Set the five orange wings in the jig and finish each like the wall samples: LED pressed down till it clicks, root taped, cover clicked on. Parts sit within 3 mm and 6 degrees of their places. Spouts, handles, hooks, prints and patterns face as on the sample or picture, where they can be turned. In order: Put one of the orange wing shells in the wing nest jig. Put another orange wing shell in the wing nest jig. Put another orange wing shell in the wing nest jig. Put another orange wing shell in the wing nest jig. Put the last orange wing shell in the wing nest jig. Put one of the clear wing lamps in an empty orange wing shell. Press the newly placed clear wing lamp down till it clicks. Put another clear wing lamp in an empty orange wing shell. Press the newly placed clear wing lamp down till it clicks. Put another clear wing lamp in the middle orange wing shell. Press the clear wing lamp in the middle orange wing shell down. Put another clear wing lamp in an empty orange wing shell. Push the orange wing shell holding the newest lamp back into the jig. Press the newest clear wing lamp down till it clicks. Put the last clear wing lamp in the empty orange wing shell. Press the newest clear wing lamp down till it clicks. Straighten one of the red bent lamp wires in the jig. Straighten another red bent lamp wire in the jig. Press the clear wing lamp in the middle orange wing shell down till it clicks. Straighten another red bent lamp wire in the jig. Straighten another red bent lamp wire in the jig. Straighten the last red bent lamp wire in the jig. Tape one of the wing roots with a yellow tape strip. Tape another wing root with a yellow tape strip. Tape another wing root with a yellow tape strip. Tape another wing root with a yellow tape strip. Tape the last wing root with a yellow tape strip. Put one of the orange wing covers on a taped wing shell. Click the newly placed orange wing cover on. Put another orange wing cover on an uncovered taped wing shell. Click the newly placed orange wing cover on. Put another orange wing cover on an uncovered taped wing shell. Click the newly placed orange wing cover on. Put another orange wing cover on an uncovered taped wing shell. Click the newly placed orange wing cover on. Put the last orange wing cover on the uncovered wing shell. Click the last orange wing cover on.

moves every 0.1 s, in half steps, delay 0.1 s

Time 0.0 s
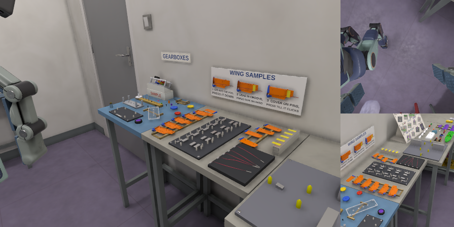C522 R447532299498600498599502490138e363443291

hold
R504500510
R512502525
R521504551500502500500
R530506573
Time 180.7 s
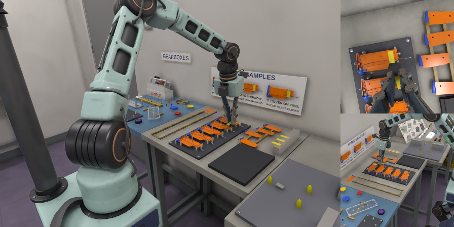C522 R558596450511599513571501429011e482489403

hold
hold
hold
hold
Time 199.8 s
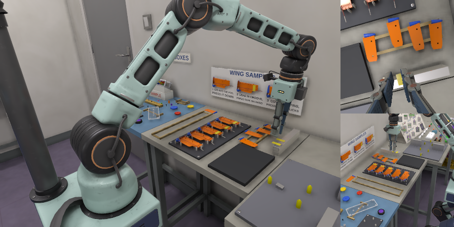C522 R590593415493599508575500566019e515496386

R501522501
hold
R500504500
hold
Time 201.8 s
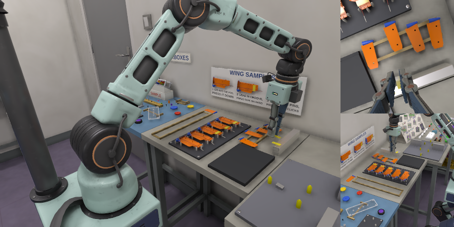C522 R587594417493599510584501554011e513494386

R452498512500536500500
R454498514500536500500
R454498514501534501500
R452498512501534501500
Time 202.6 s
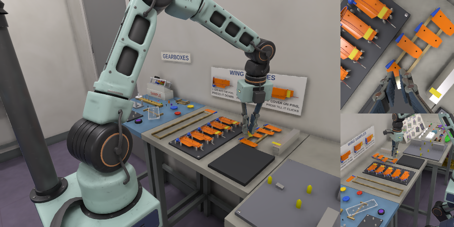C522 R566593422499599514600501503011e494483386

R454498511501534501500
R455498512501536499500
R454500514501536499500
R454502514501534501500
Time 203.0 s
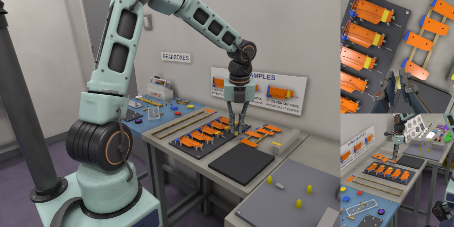C522 R556593425503599515597501476011e485478384

R455504512501534501500
R454506514501534501500
R454506514501536499500
R456510513501536499500
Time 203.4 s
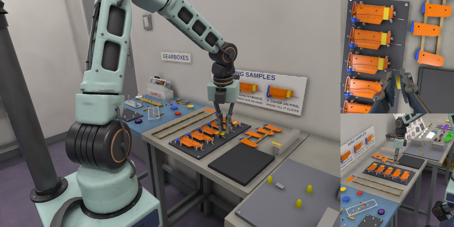C522 R546593427507599514587501452011e477475381

R458510512500534500500
R462512511501530501500
R470510508501522501500
R483506506500514500500
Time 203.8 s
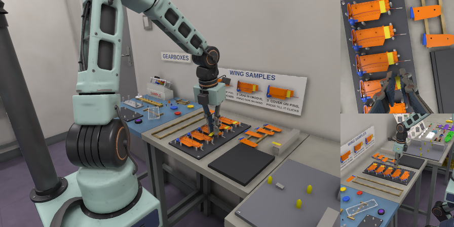C522 R536596430511599512572501431011e471474380

R492504503500508500500
hold
hold
R500498500
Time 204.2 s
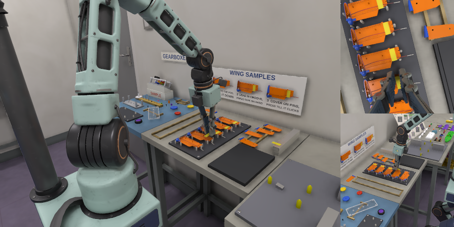C522 R534597430512599512567501426011e470474380

R500500500
R499506499
R499512499499500499500
R500512500
R500508500
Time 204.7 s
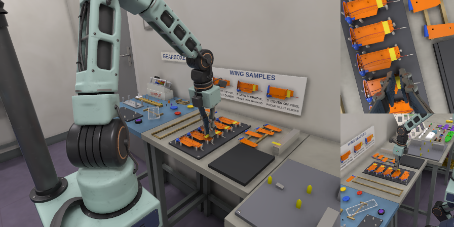C522 R534598430512599512567500426011e470474381

R501504499
hold
hold
hold
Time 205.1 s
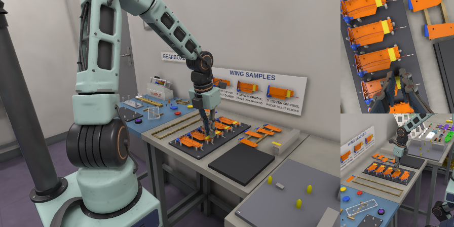C522 R534599430513599511567500426011e470475382

R500500500500500500505
hold
hold
hold
hold
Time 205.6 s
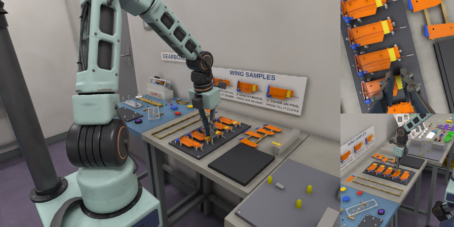C522 R534599430513599511567500426017e470475382

hold
R499498499
R497490497
R497488497
hold
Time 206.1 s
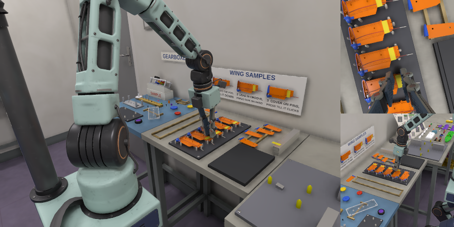C522 R534598430513599511567500426017e470474381

hold
hold
R497502500496500504483
R494502497492500509500
R493504496490500513500
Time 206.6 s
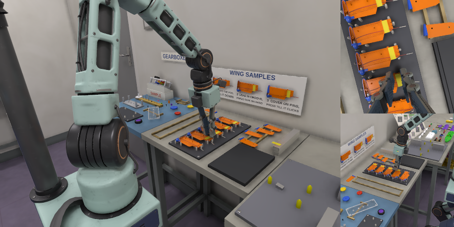C522 R533597430511599510567500426014e470474381

R491506494488500516500
R493506496487500513500e506516537
R494506497490500510500
R497506500
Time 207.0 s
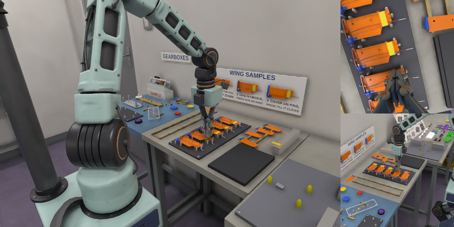C522 R532598429502600501567500426000e472477387

R501510499
R500516500
R500522500
R500530500
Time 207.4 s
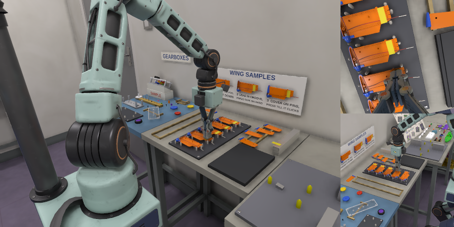C522 R531600428499600500567500426000e473478390

R500538500
hold
R500540500
hold
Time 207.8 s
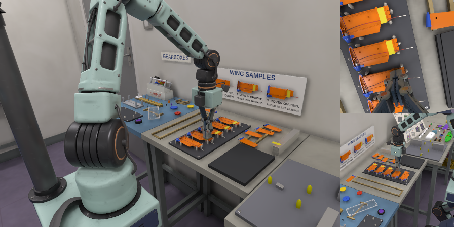C522 R531600428500600500567500426000e473478390

hold
R500524500
R500510500
R500498500
R500486500500500500513
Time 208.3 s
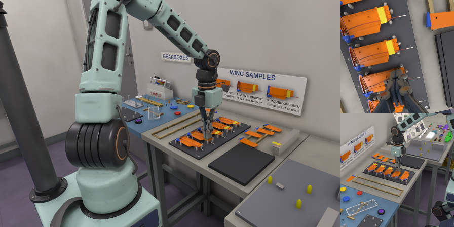C522 R531600429499600500567500426000e473479390

R507478498500496500500
R513480496500488500500
R524488493501480499500
R534492488501472499500
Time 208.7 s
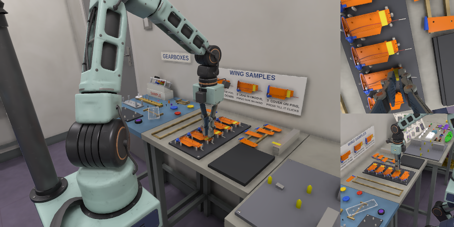C522 R533596428499600499570500429015e473477388

R539494485501466499500
R541494484501464499500
R541494484501466499500
R542494485501466499500
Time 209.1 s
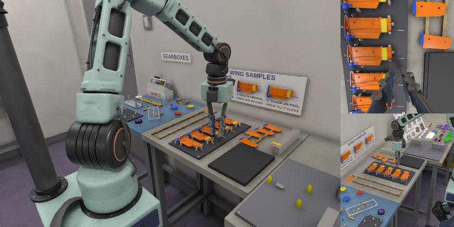C522 R541595425500600501585500448019e477478386

R542494485503464500500
R541494484503464500500
R541494484503464497500e520506500
R541494484503464497500
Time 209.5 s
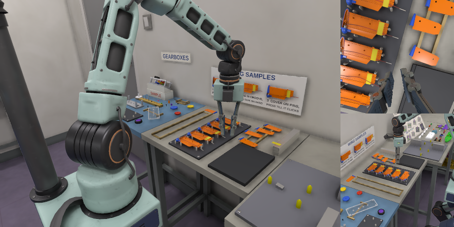C522 R550593422500600503596501472019e483478385

R542494485503464500500
R544494484503466500500
R542496485501466499500
R541496484501464499500
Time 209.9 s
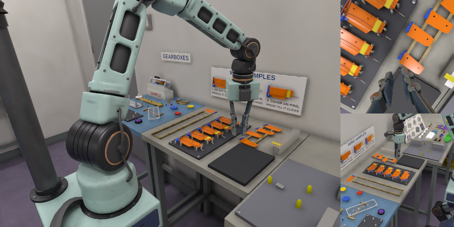C522 R559592419499600505600501499019e489480385

R541498484503464500500
R541498484503464500500
R541498484501466501500
R541498487501466501500
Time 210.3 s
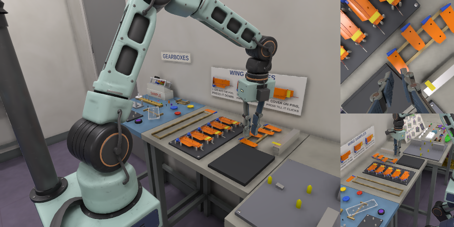C522 R568591415497600507597501526019e496483384

R542500485503466500500
R541500484503464500500
R539502485503466500500
R535502487501470501500
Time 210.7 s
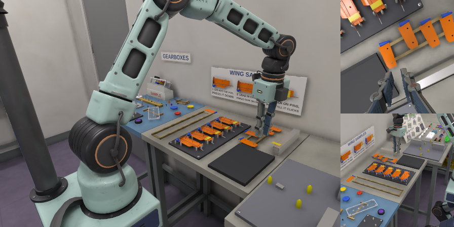C522 R578591412495600508586501551019e504486383

R527502490501478501500
R518502493500484500500
R508500497
hold
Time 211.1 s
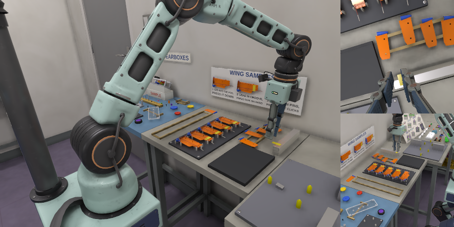C522 R584591410492599507576501565019e510490382

hold
R503516500
R503528500e507510510
R503530500501500501500e507510510
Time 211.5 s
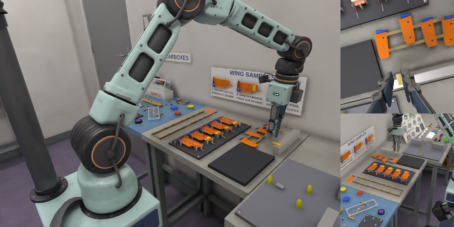C522 R584593410492599507575501566019e511490383

R503520500
R501512499
hold
hold
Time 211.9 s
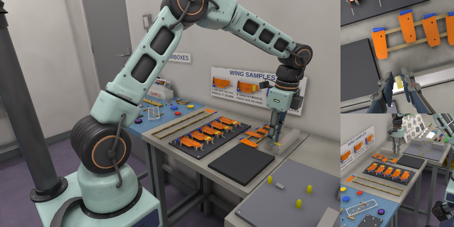C522 R585597410492599508575501566019e513492384

R500498500501500499490
hold
hold
hold
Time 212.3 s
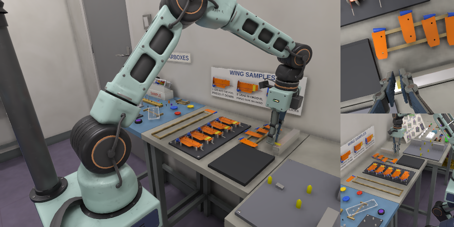C522 R585597410492599509575500566012e512492384

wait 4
R500498500
R500494500499502501500
R497488503500506500500
R492486506500512500500
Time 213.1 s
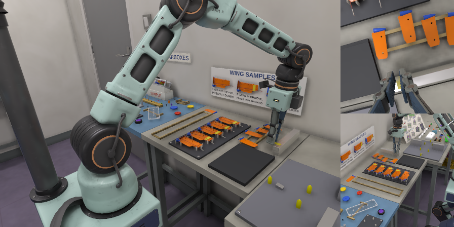C522 R585596410492599508576501566012e512492384

R479486507500520500500
R466490509501528501500
R456494511501532501500
R452496509501534501500
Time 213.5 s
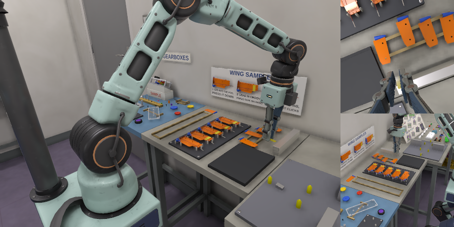C522 R580594411493599510584500554012e507488383

R448498508501536501500
R448498508501536501500
R448498508501534501500
R449498509501534501500
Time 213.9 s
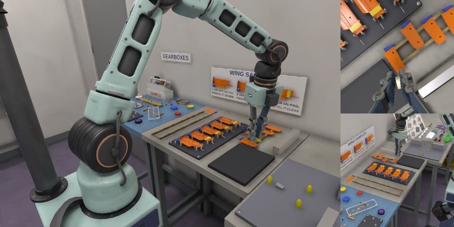C522 R569593413496599512596500529012e498482382

R449498509501536501500
R449498509501536501500
R448498508501534501500
R448498508500534500500
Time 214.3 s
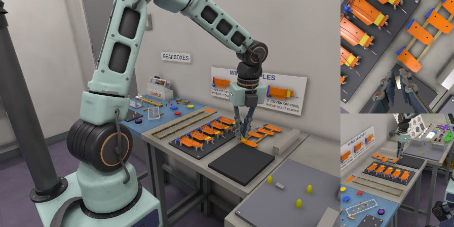C522 R558593415499599514600501502012e488477379

R449498509500534500500
R449498509501534501500
R449500507501536501500
R449502509503536500500
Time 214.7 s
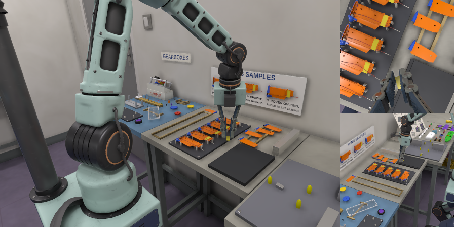C522 R546592416503599514597501476012e480473374

R449504509503536500500
R449506509501536501500
R449508509500534500500
R451510508500534500500
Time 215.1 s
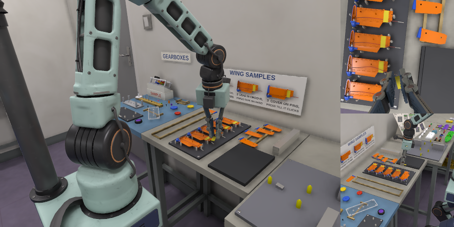C522 R535593418507599514587501451012e473471368

R453510508503534500500
R459510508503532500500
R468510505501524501500
R479508505500516500500
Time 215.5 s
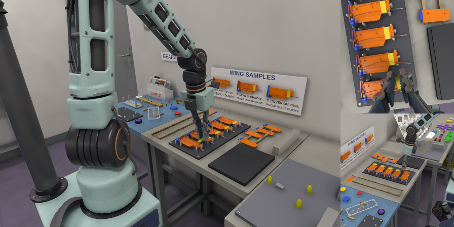C522 R525596420512599513572500431012e469470364

R489504503
hold
hold
R501504499
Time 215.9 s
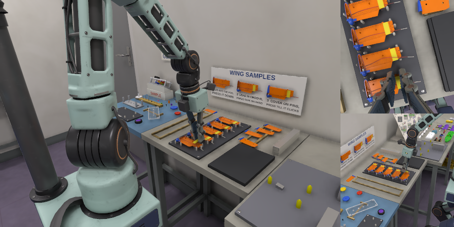C522 R522597420513598512567500426012e468470364

R501510496
R500512497499500501500
R500510500
hold
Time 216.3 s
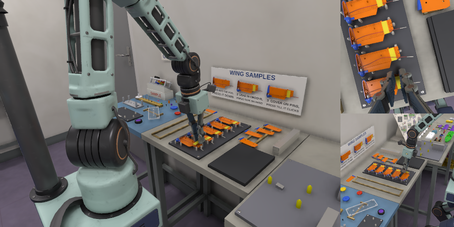C522 R522598420512599511567500426012e469470365

hold
hold
R500500500500500500505
hold
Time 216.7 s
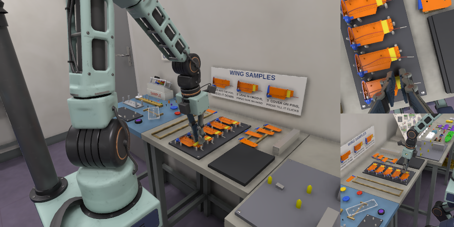C522 R522599420512599511567500426012e469470366

hold
hold
hold
hold
R499496499
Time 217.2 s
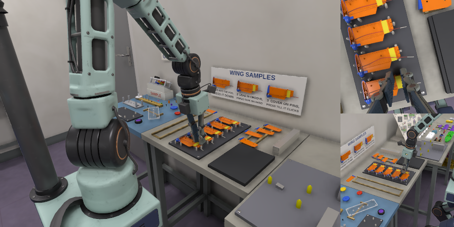C522 R522599420512599511567500426017e469470366

R497490497
R497490497
R499494499
hold
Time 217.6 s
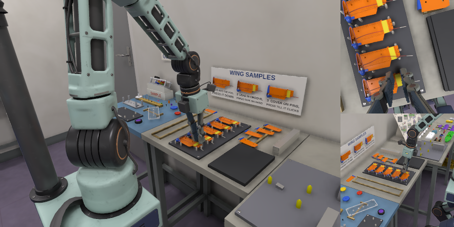C522 R522597419512599511567500426017e469470364

hold
hold
R499502499497500503483
R497504497493500507500
R493504496489500512500
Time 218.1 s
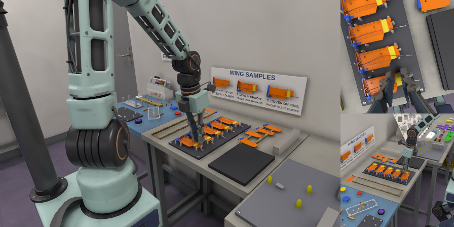C522 R522597419511599510567500426017e469470364

R490506496488500516500
R491506497489500514500e503510540
R494506497490500510500
R497506497
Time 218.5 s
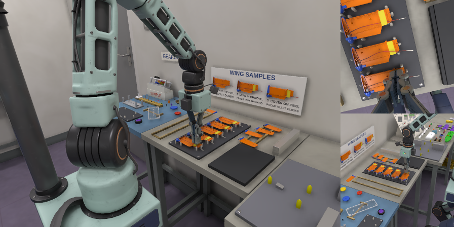C522 R520599418501600501567500426000e470471372

R501510499
R501516499
R500522500
R500528500
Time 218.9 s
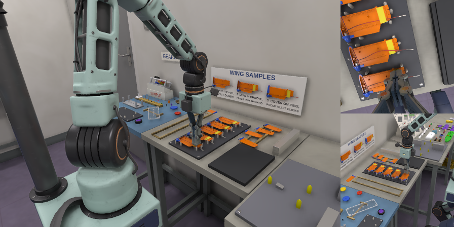C522 R520600418500600500567500426000e470472375

R500538500
hold
R503504503
hold
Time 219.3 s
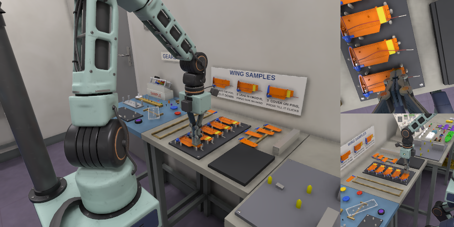C522 R520600418500600500567500426000e471472375

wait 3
R499504499
R499502499
R499500499
R501494499500500500540
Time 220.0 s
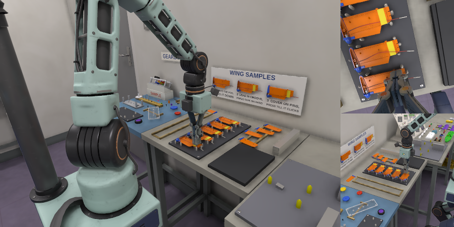C522 R520600419500600500567500426000e470472375

R506482500500500500540
R521472501501504499540
R554478502501508499540
R585488504501510499540
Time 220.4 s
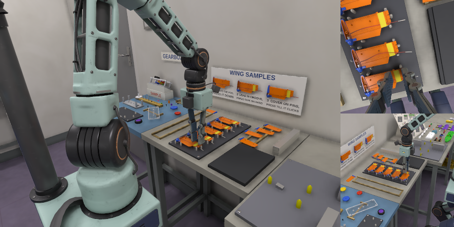C522 R522596419500600500566500425029e470472373

R599494504503512497538
R603496503503514497500
R603498503501514496500
R605504504503514494500
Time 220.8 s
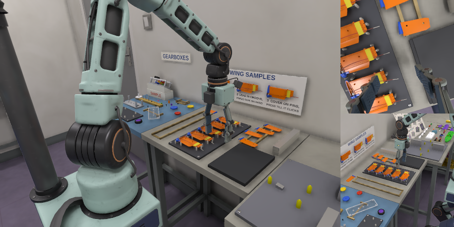C522 R542594420501600502559501419082e478476382

R599506504503514494500
R586510503501512496500
R564510503501508496500
R538508501501506496500
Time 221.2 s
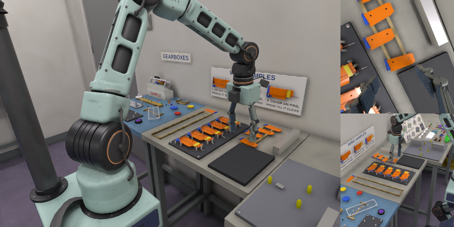C522 R564596421504600502551500414082e489483391

R517502500
hold
R500500500
hold
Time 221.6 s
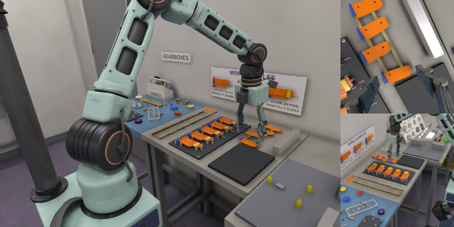C522 R569597421505600503548500412082e492485393

R500504503
R501512504503500500500
R503520506e507508513
R504522504
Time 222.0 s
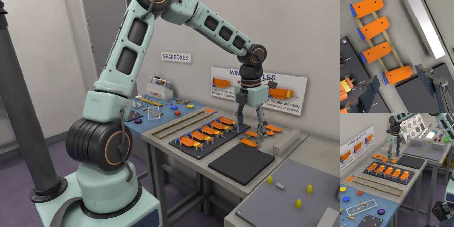C522 R569598421505600504548501412082e493486393

R503520506
R501516501
R500512500
hold
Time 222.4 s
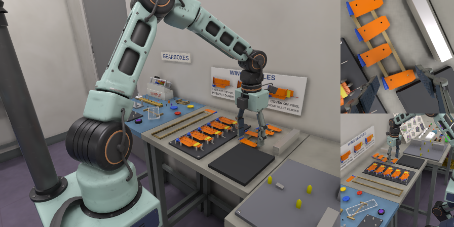C522 R570602422505600504548501412082e494488396

R500502500
R499500501501500501488
hold
R500500500500500500500
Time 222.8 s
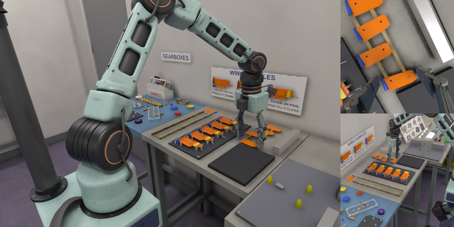C522 R570603422505600505548502412082e495488396

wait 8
R501502499
hold
hold
R500488497
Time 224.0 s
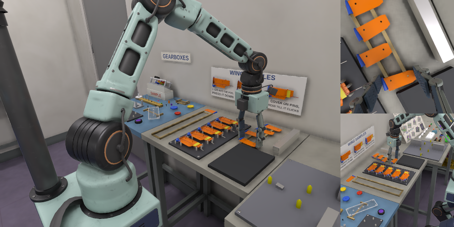C522 R570603422505600505548502412071e495488396

R496476499500498500500
R472466509500496500500
R445464519500494500500
R420474531499492499500
